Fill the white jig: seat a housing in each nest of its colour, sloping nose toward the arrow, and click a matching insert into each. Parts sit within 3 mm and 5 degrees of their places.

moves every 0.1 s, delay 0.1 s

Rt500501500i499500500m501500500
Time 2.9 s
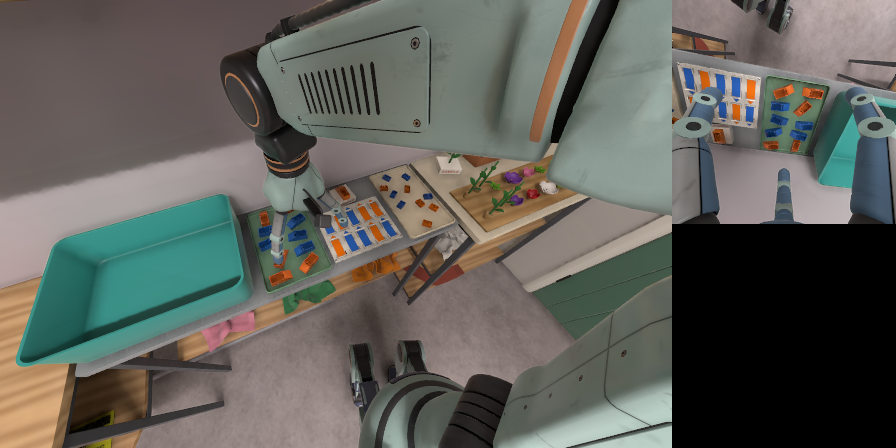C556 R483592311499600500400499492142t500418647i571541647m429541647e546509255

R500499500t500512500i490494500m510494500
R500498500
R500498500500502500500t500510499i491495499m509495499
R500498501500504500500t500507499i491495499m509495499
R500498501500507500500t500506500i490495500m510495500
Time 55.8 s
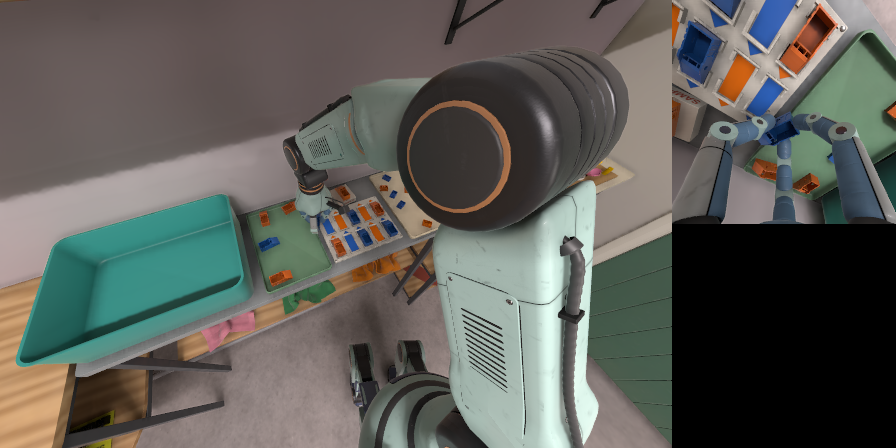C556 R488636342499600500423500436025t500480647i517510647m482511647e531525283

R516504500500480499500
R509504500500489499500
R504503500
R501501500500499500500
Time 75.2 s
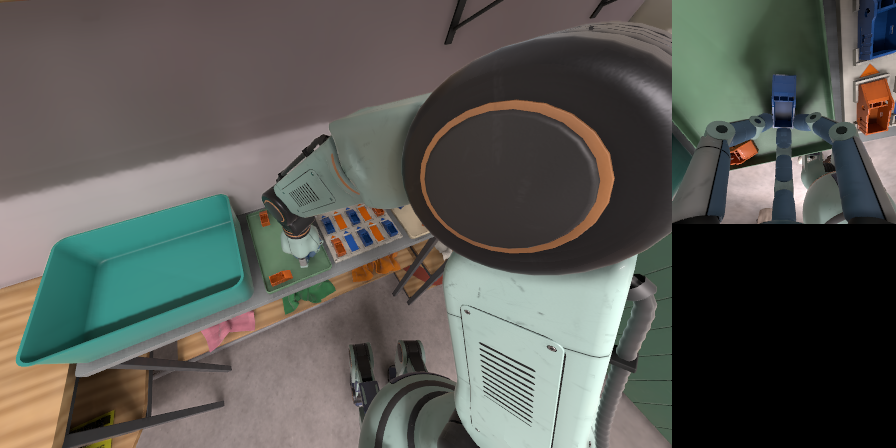C556 R478642317499600501593501463014t500478647i517510646m497501646e527521275

hold
R500496500i496496498
R501491500
R506486501500499500500
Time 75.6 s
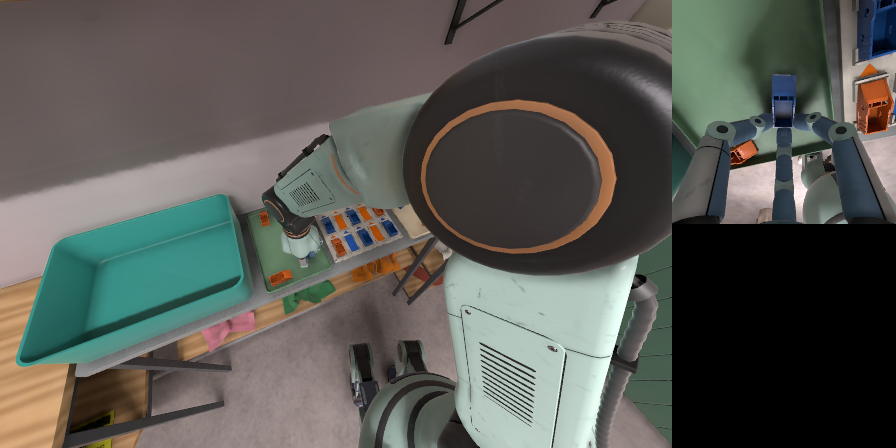C556 R478642317499600501593501463014t500478647i517510647m497502646e527521275

R512483502500497500500
R523486504500495500500
R534490506500492500500
R541495508500490500500
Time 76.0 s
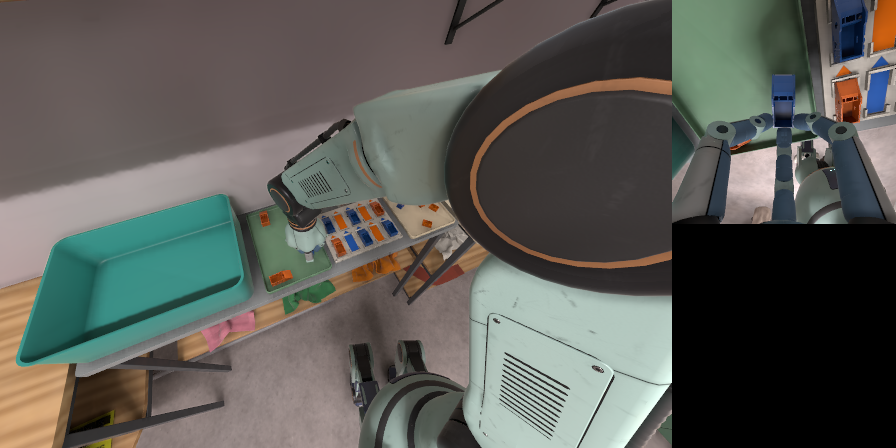C556 R486635318499600501595501468014t500478647i518510647m497502646e535516271

R545498509501489500500
R545500508501489499500
R542502507501490499500
R534504507501492500500t500504498i495495497
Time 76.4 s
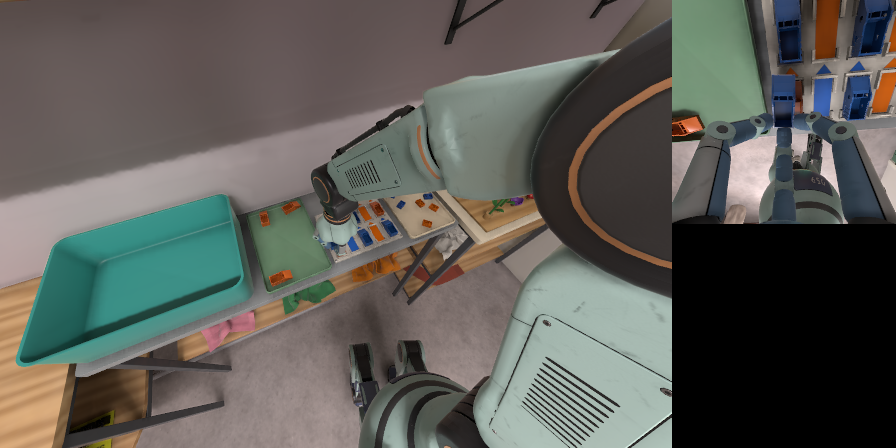C556 R502634322498600502598502482014t500478647i518510647m497502646e541514268

R526506505500494500500m503498498
R516507503500496499500i494495497
R507507501t500505498i495496497
R502504500
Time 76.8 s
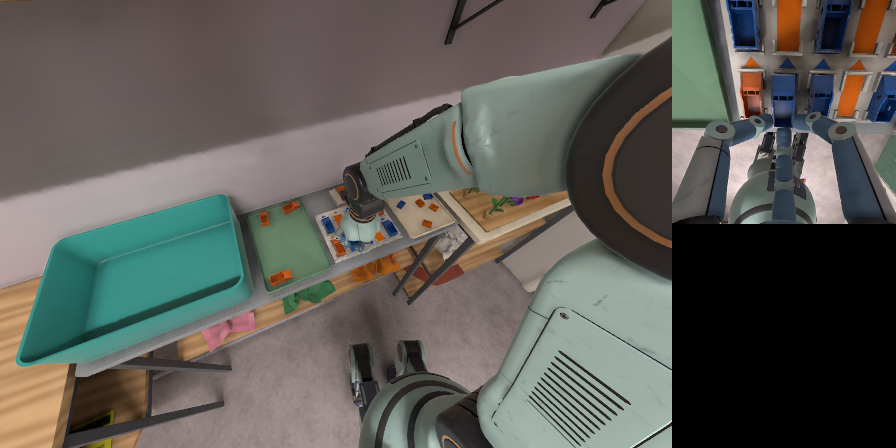C556 R514637324498600502600502492014t500478646i517510646m497502646e544514268

hold
hold
hold
hold
R499503500501501500500m502499499
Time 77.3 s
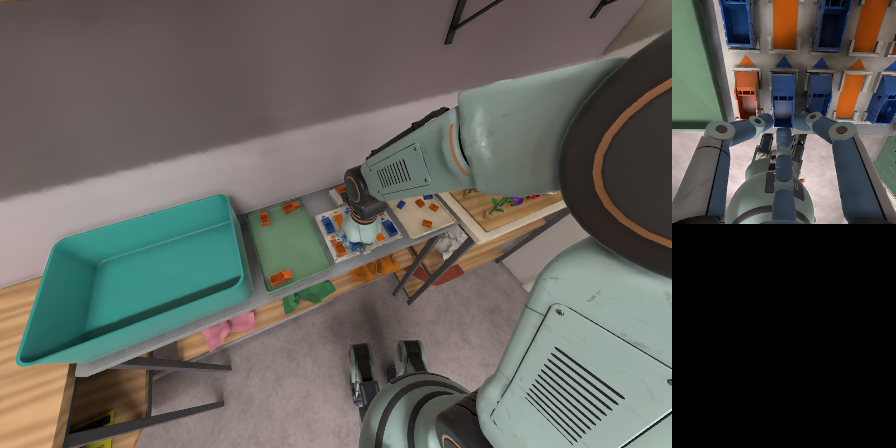C556 R515638324499600503600502492014t500478646i517510646m497501646e544514269

R499507500
R500507500
R500506500
R500504500
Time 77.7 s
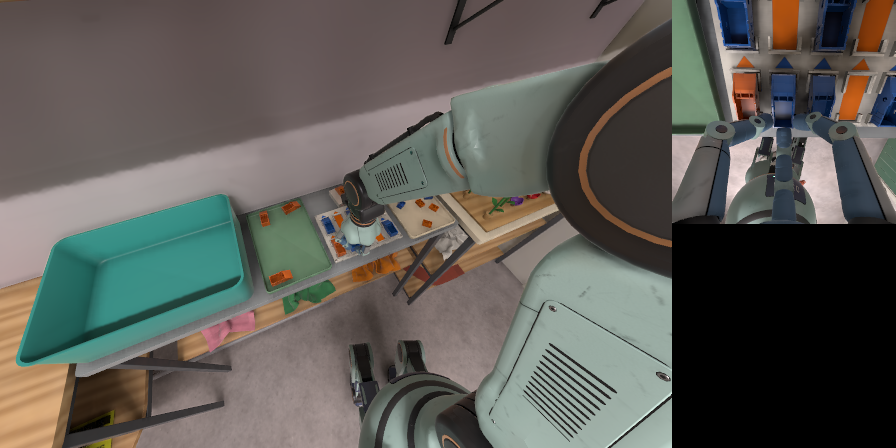C556 R514640324499600503600502491014t500478646i517510646m497502646e543514270

R500503500
hold
hold
hold
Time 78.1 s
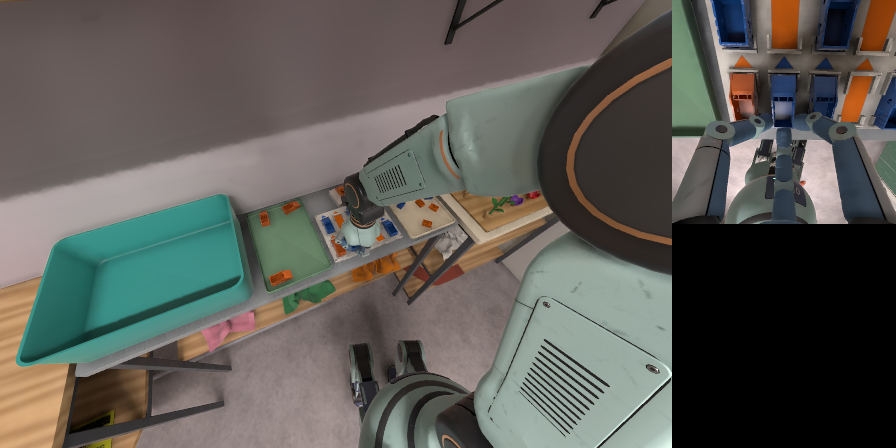C556 R514641324499600503600502491014t500478646i517510646m497502646e543515271

Rt500502499i498497499m501499499
Rt500501500i499500500m501500500
Rt500498500i502501500m498501500
Rt500496500i504502500m496502500
Rt500493500i506503500m489507500
Rt500494500i507504500m483510500
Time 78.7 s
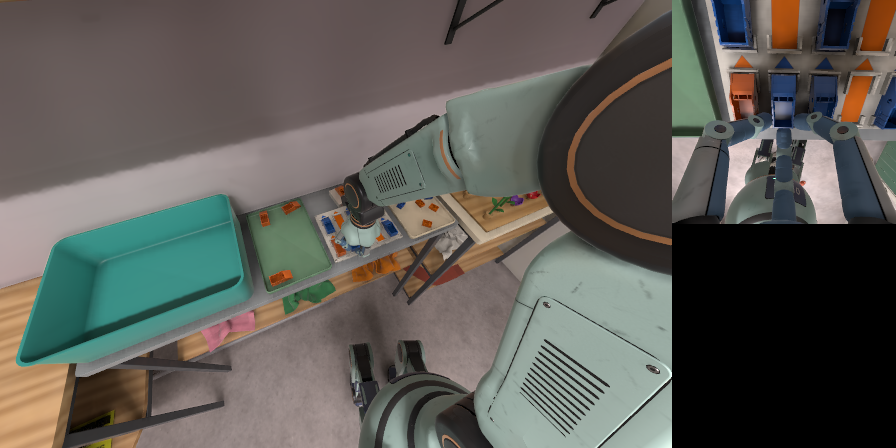C556 R514641324499600503600502491018t500476646i518511646m495503646e543515271

Rt500498500i508505501
R500501500t500498501i508505502
Ri508506503m496502501
Ri508506503
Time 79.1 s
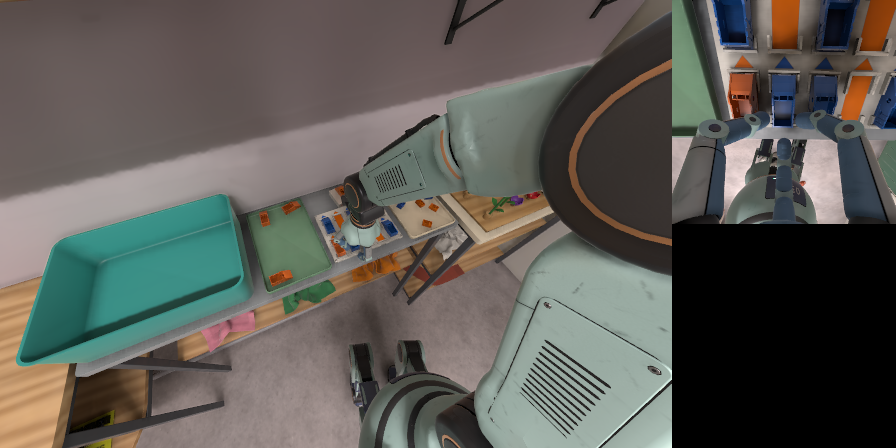C556 R514641324499600504600502491034t500473646i522512645m479512646e543515271

Rt500497501i509506503
Ri509507503
Ri509507503
Ri510508503
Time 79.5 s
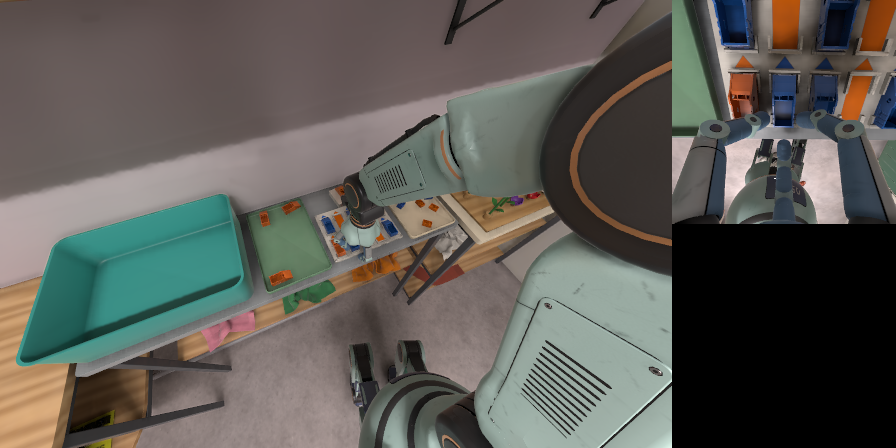C556 R514641324499600504600502491035t500473646i522512645m478512647e543515271

R501500501t500496501
R501496501i510509503
R500492501i510509503
R499489500t500501500
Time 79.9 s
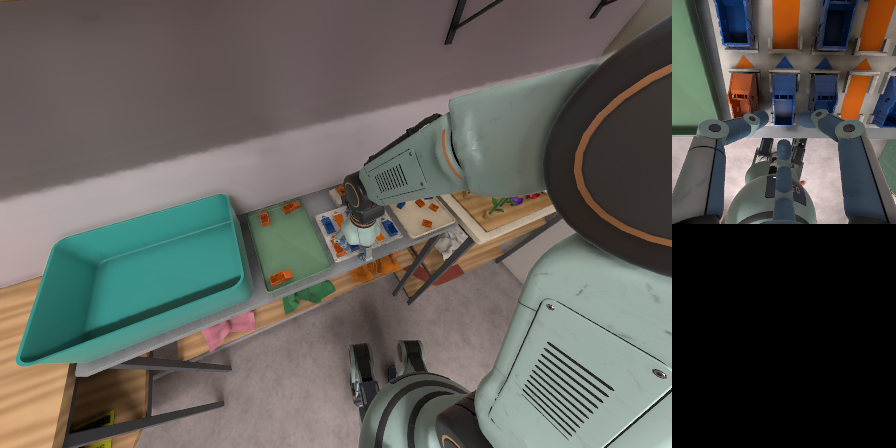C556 R514640324499600504600502491039t500470647i524513646m478512647e543514270

R496488498500498500500t500505500
R487489495500494500500t500503499i496496498m501500499
R475492492500490500500t500505498i489492496m504498498
R464496488499485500500t500500499i492494499m498501500
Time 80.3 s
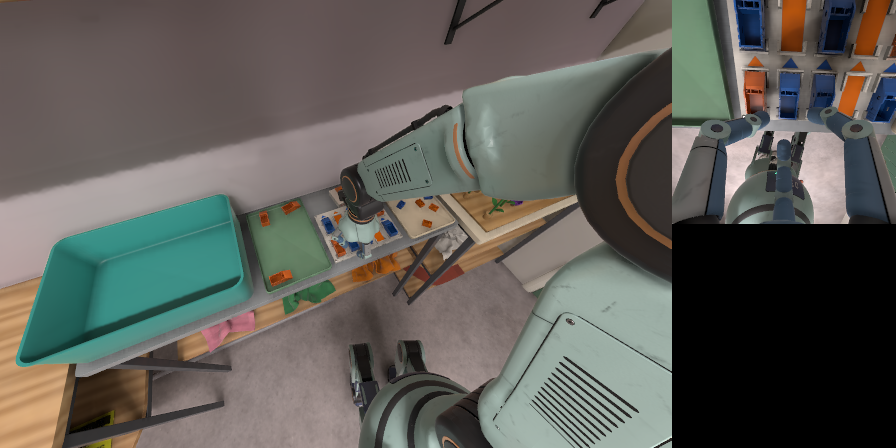C556 R512635323499600504600502495043t500473647i532520648m479512647e544513267

R457499484499482499500i496497500
R452500482499480499500t500498501
R450501482499479500500
R451501483499479501500
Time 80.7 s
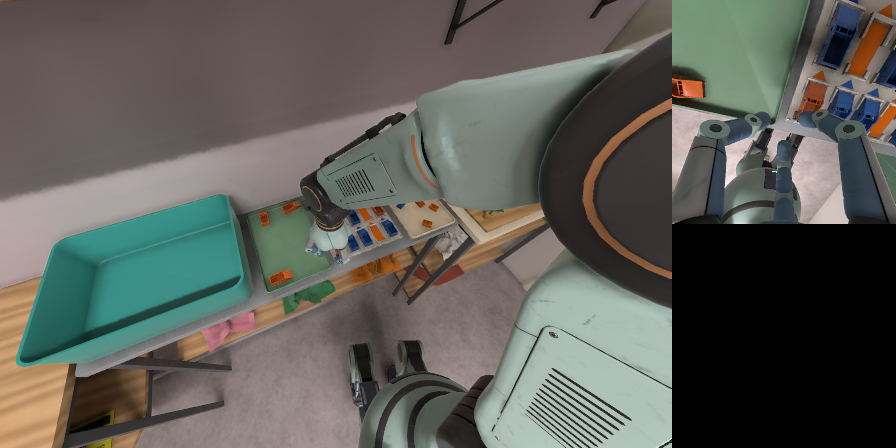C556 R494634316499600503598500521037t500473646i524514647m478513646e538514267

R452502483498480501500
R457504485499482500500
R465505488499485500500
R476506492499489501500
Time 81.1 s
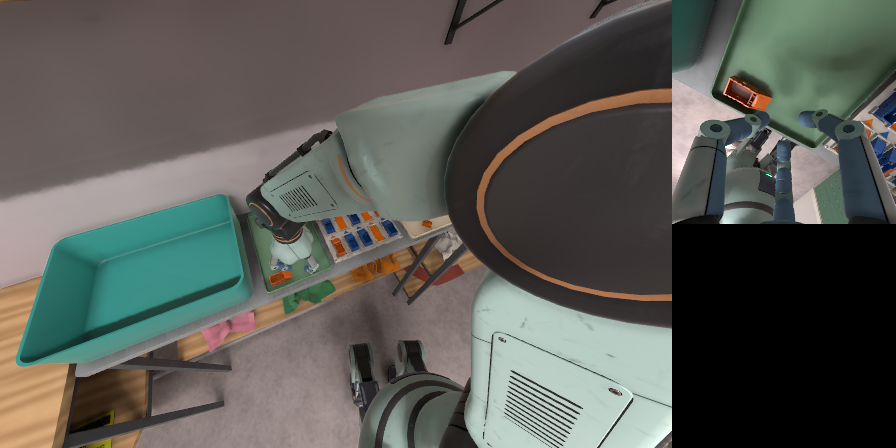C556 R474635309499600501587500549038t500473647i524514647m477513647e529517269

R487507495499494501500
R495506498
hold
hold
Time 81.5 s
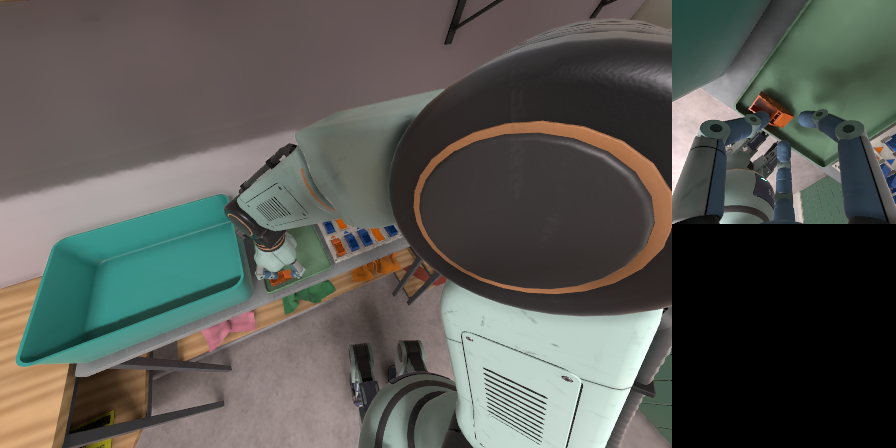C556 R467638306499600500581501558038t500473647i524514647m477513647e524520271

R500500500
hold
hold
R501504500
R501509500501500499500
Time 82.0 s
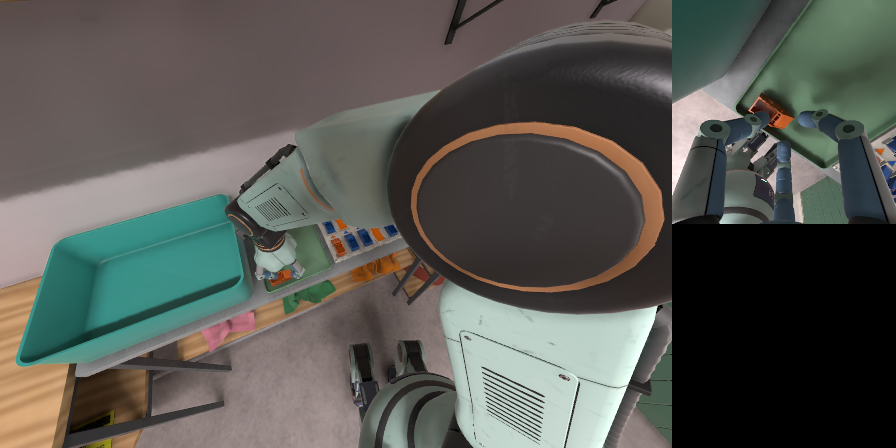C556 R466638306499600500582501558038t500473647i524514647m477513647e524520271

R501510500
R501507500
R502504502
R504502505
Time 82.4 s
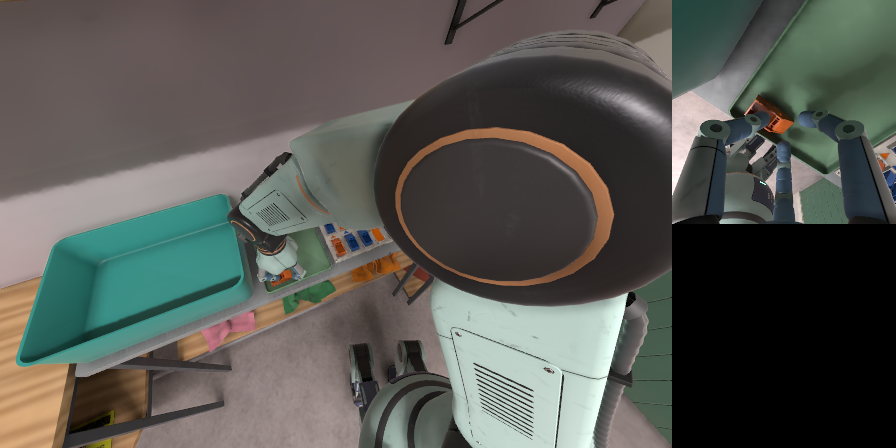C556 R467641306500600501582500558038t500473647i524514647m477513647e522521272

R506500509
R508500512
R510500513
R510500512
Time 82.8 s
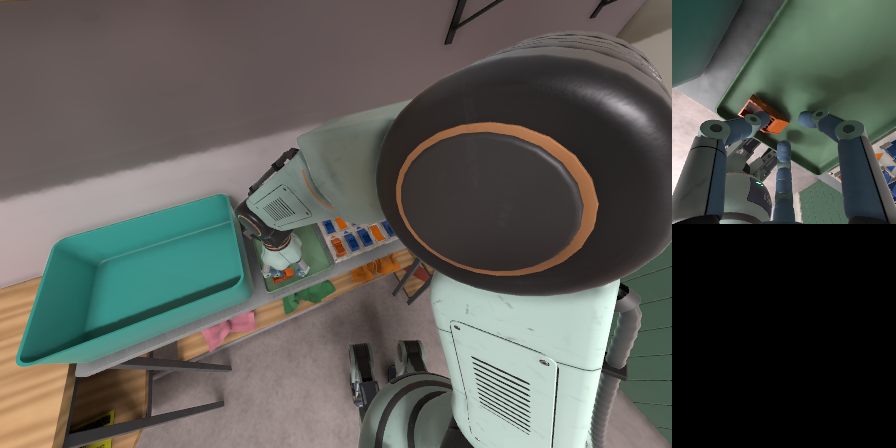C556 R469642310500600500582500558038t500473647i524514647m477513647e523521273

R507500509
R505500507
R502498504
R501495501
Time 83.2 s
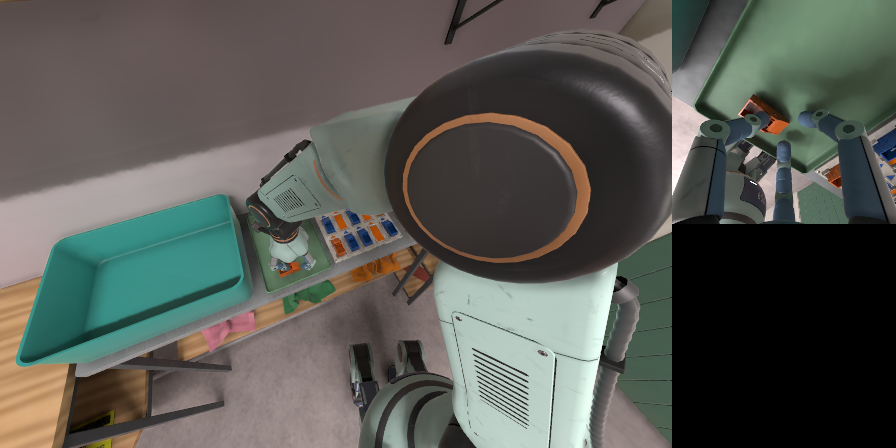C556 R473642314500600500582500558038t500473647i524514647m477513647e524522274

R500493500
R499491499
R496488497500502500500
R492486494500506500500t500498500i501501500m498501500
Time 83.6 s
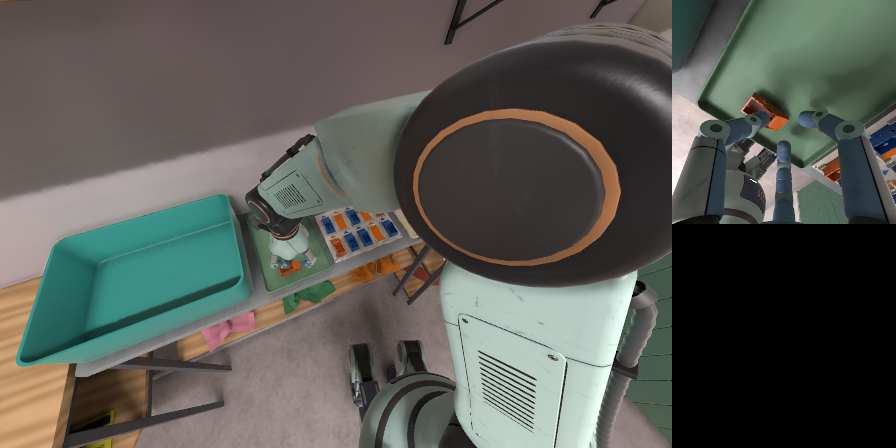C556 R472638314500600501582500558038t500473647i524514647m477513647e526520273

R486491491500510500500
R483497488500511500500t500499500
R486501491500509500500
R492503495500506500500
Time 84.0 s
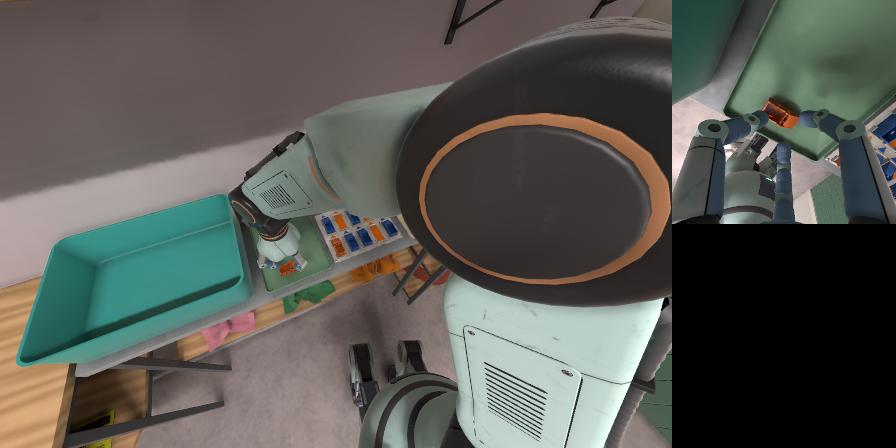C556 R467635310500600501589500546041t500471647i525514647m475514647e524520271

hold
R499501499
hold
hold
hold
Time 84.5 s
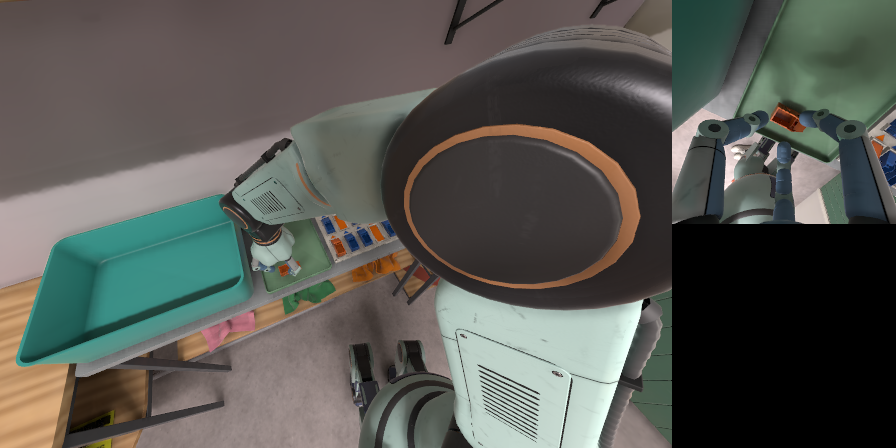C556 R465636309500600501591500542041t500471647i525515647m475514647e523520271

R499505499499500500500
R499510498
R499513499
R500513500500500501500t500501500i499499500m501500500
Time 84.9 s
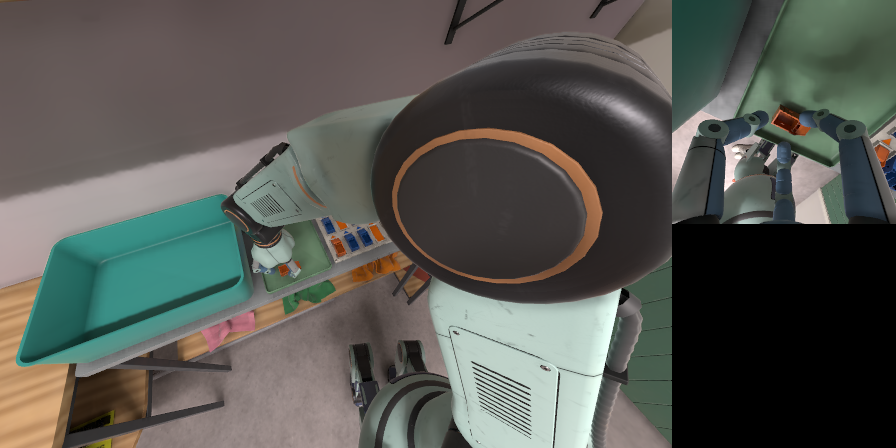C556 R465639308500600500591500542041t500471647i525515647m475514647e521522273

R500510500t500504499i495497498m505497498
R500506500t500503500i497498500m503498500
R500503500t500503499i496498499m504498499
Rt500499501i501500501m499501501
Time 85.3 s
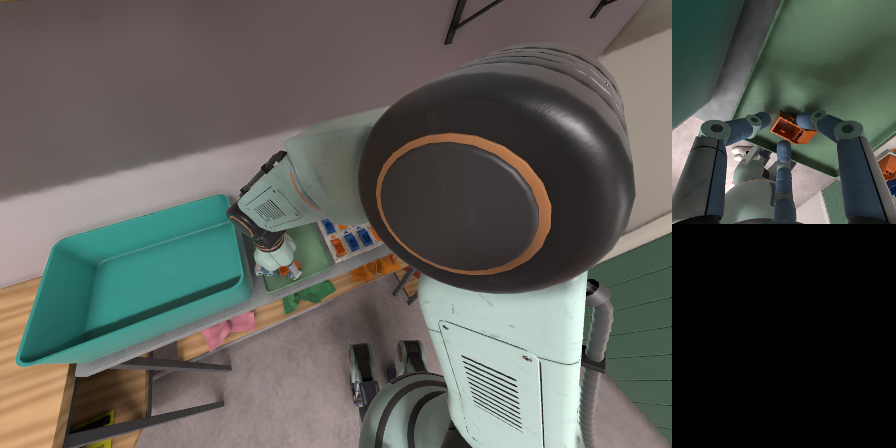C556 R465642308499600500591501542034t500475646i521512646m479512646e520523274

Rt500500501i501500500m500500501
Rt500504501i497498501m503498501
Rt500506500i496498500
Rt500506500i496498500m505497500
Rt500506500i495497500m505497500
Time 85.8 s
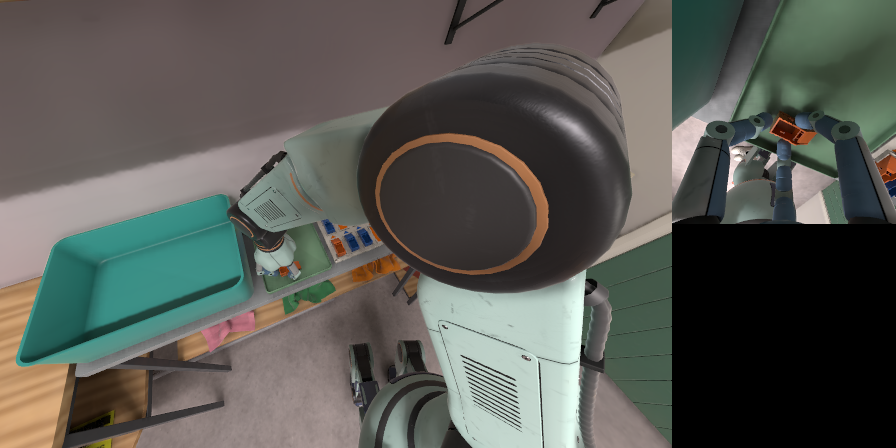C556 R465643308499600500591501542028t500479647i519511647m481511647e520523274

Rt500502499i498499499m502499499
Rt500504498i494497497m506497497
Rt500505497i493496496m507496496
Ri494497497
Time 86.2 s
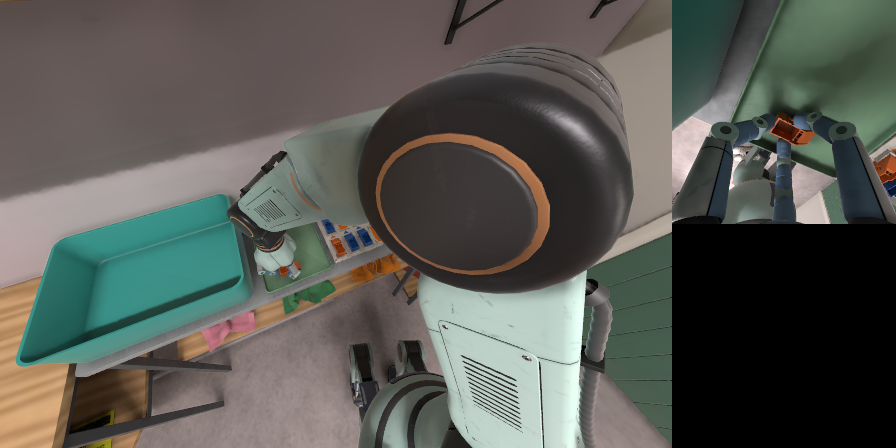C556 R465642308499600500591501542026t500480647i519511647m482511647e520523274

Rt500504498
hold
hold
R500494500
R502488501500499500500
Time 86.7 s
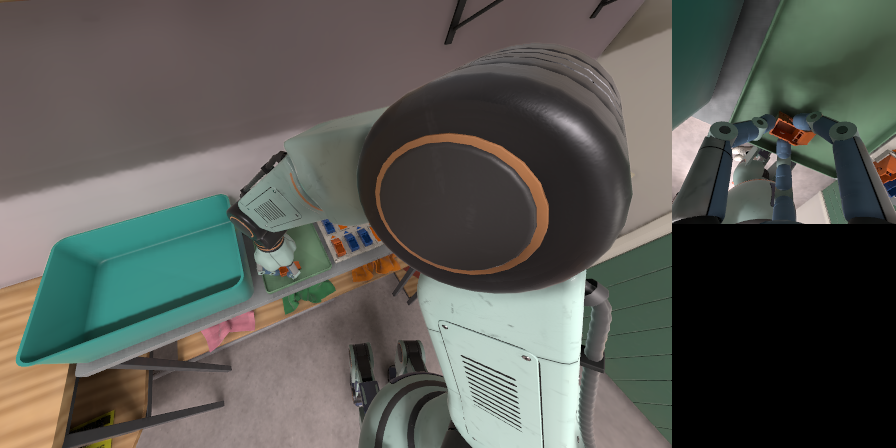C556 R465642308499600500591501542025t500481646i518510646m482510647e520523274

R509483503500494500500
R518481507500488499500
R531484512500480499500
R543489517500472500500
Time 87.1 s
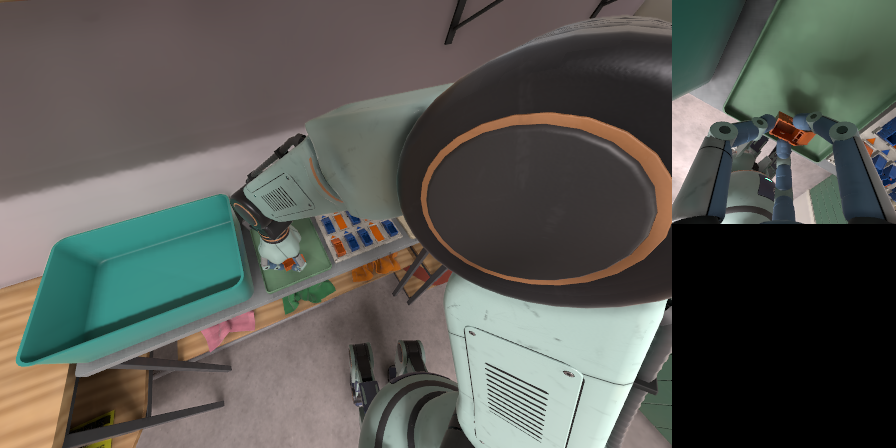C556 R471635311499600500584500554025t500481646i518510646m482510647e525520271

R549493520500468500500
R552496521500466499500
R553498520500465499500
R552500521500465499500
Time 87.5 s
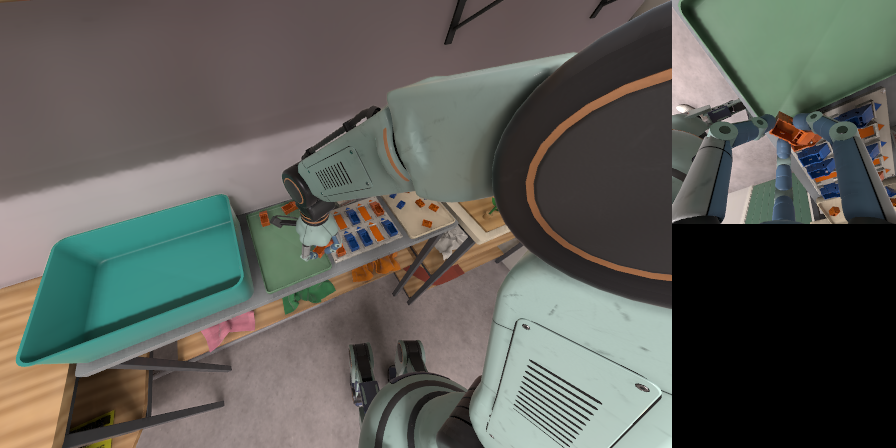C556 R492632320499600500549501587025t500481646i518510646m482510647e536516269

R551501521501466499500
R552502521501466498500
R552502521501466498500
R548504519500468499500
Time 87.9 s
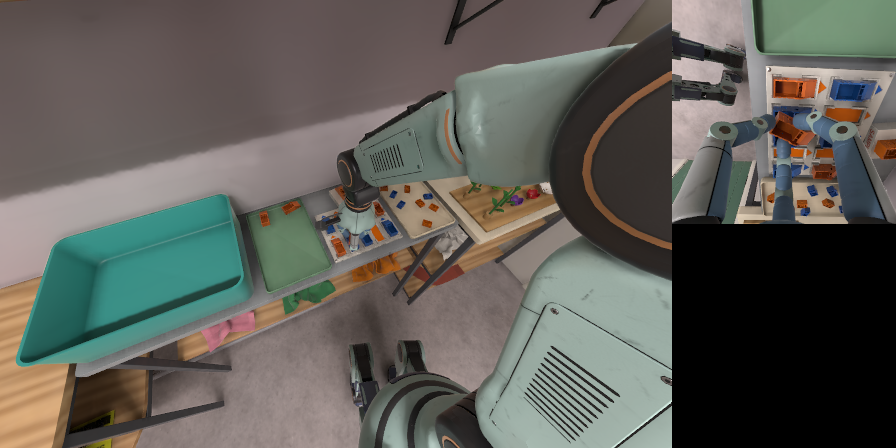C556 R514633329499600501501499600025t500481646i518510646m482510647e543514269

R542506517500472499500
R533508514500478499500
R520509508501486499500
R509509504501493499500
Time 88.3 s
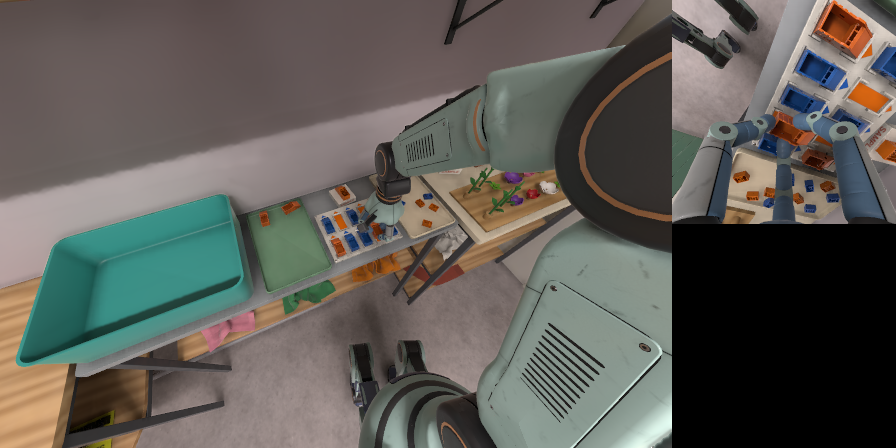C556 R530635336499600501464499593025t500481646i518510646m482510647e547515272

R502506501
hold
hold
hold
Rm507498498
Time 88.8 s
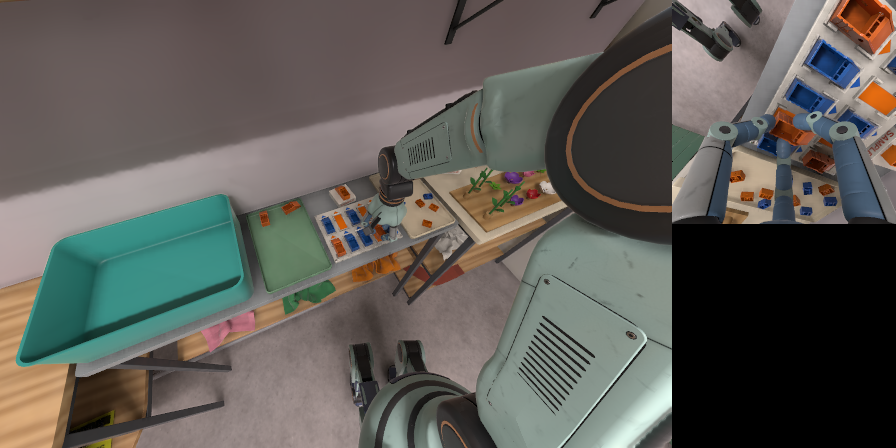C556 R532638337500600502461498592025t500481646i518510646m482510647e547516274

hold
hold
R501503500499500501500
R501506500
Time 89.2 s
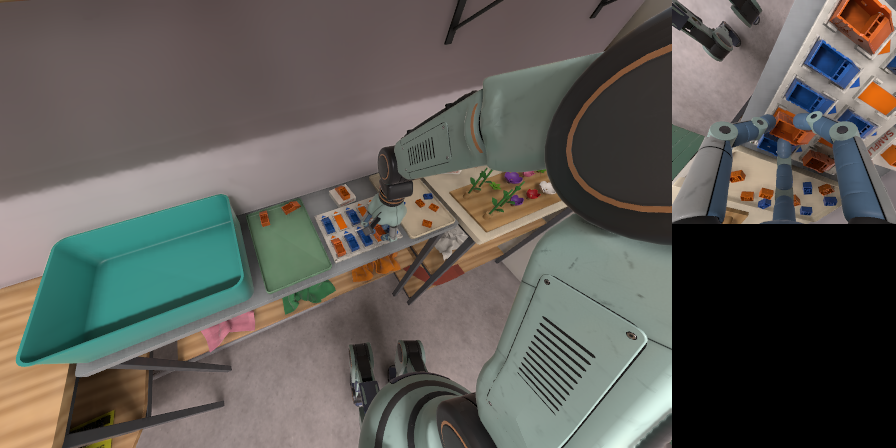C556 R532638337499600501461499592025t500481646i518510646m482511647e547516275

R501507500499500501500
R500506499
R500505500
R500503500
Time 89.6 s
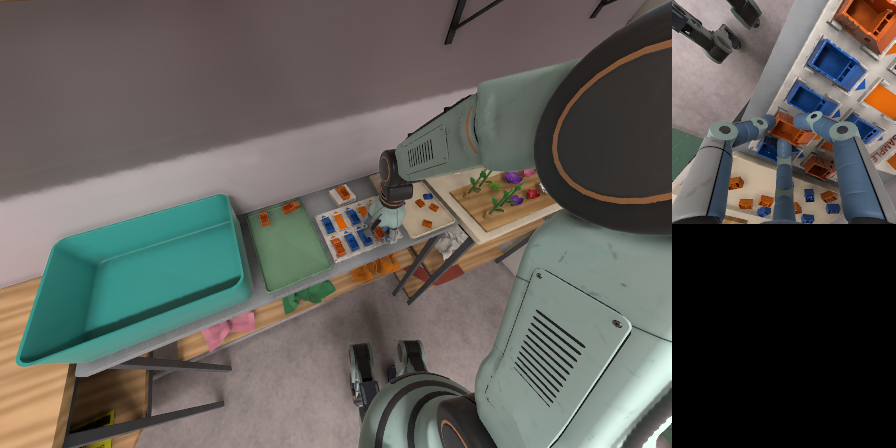C556 R532641337499600500461499592025t500481646i518510646m482511647e547517276

R500502500
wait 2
Rt500502499i496499499m505497498
R500500500t500501500i498500500m502499500
Rt500499500i501500500m499501500
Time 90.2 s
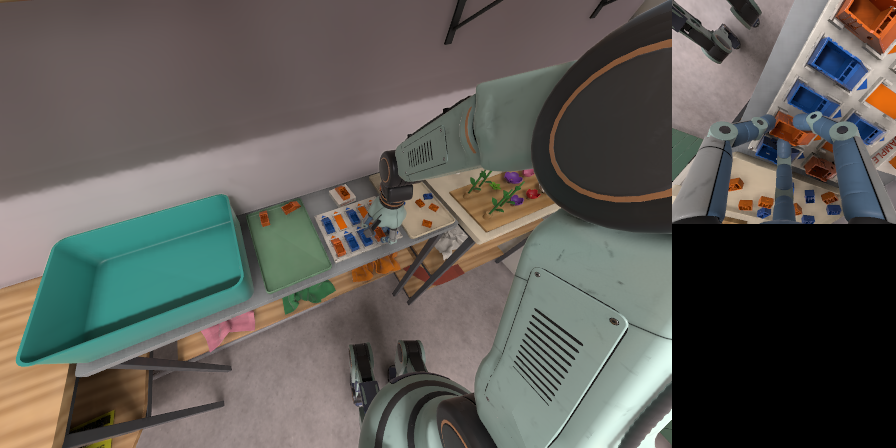C556 R532641337499600500461499592025t500481646i518510646m482511647e547517277

R500498500t500497500i503501500m497502500
R500494500t500497500
R499490500i502501500
R497487500500498500500t500498500i500501500m498501500
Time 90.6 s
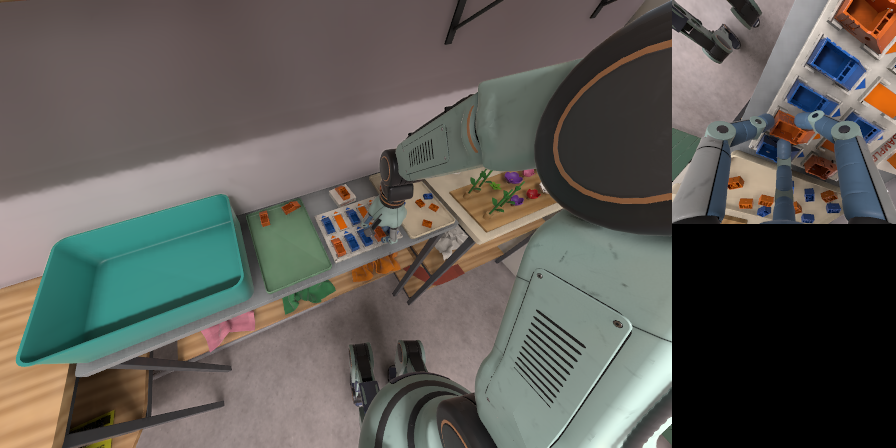C556 R532639337499600500461499592030t500478646i520511646m480512647e547517276

R493486501500495500500t500496500i502502500m497502499
R483489503500488500500t500496500m498501499
R472494505500480500500i502501500
R461498506500472500500
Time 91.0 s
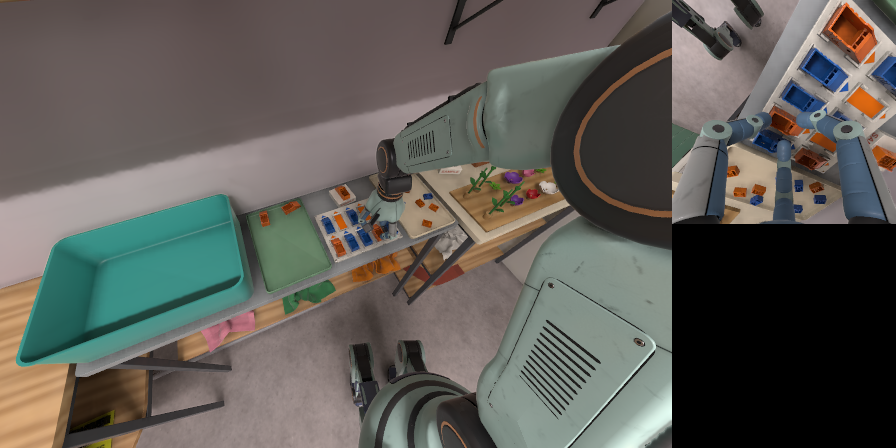C556 R528634337498600500453499588036t500474646i522513646m477513647e547516273

R453499507500467500500
R449499507500465500500
R448500508501464500500
R448500508501464500500
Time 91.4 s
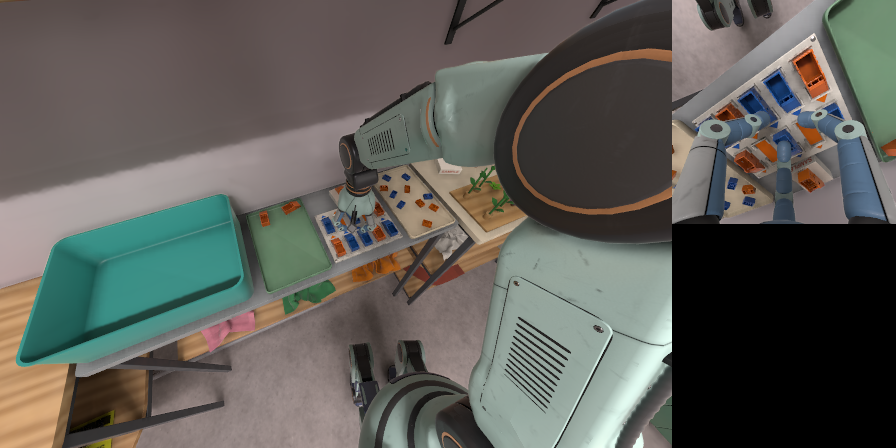C556 R509633339499600500418499558037t500473646i523513646m477514646e540519277

R448501508500464500500
R449501508500464500500
R450501508500465501500
R450501508500465501500
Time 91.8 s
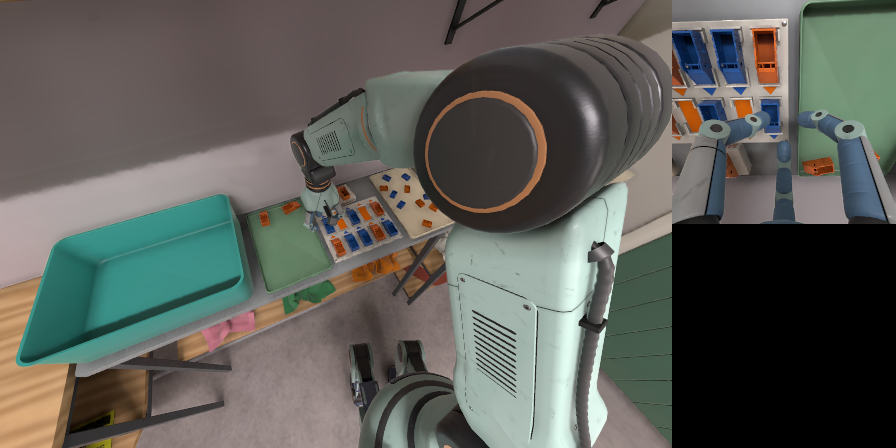C556 R484633343500600500400500500037t500473646i523513646m477514646e527527284

R450502508500464500500
R451503508500465500500
R452504508500467501500
R461504506501473501500
